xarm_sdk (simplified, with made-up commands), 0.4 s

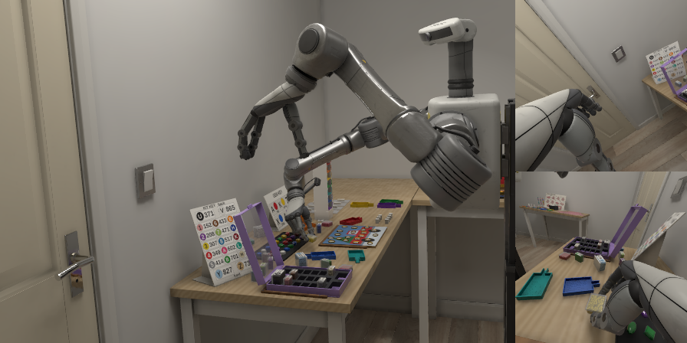R 566 -257 53, -43 8 -90, 16 99 2, 17, tips 15 28 134, 16 74 135, 7 48 68, -11 47 60. L 394 515 455, 0 0 -100, -100 0 0, 104, tips 9 10 133, 25 -112 135, 7 -113 135, -11 -113 131. Base. Camera -14 1653 609, 36 -92 -16, -93 -36 -6
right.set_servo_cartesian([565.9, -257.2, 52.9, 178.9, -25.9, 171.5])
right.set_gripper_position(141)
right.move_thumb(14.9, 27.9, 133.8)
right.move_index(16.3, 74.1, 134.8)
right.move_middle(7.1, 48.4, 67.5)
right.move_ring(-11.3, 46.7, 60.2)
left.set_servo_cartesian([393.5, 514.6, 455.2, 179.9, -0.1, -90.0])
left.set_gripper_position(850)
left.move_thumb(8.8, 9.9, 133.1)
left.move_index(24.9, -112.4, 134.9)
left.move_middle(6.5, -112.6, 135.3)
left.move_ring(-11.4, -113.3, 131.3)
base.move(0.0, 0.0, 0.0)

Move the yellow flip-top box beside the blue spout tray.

right.set_servo_cartesian([577.6, -233.2, 59.3, 174.9, -3.4, 190.3])
right.set_gripper_position(13)
right.move_thumb(15.9, 39.9, 131.8)
right.move_index(17.8, 62.7, 132.1)
right.move_middle(7.1, 48.4, 67.4)
right.move_ring(-11.6, 47.1, 60.2)
left.set_servo_cartesian([393.8, 514.6, 455.1, 179.9, -0.1, -90.0])
base.move(0.0, 0.1, 0.0)
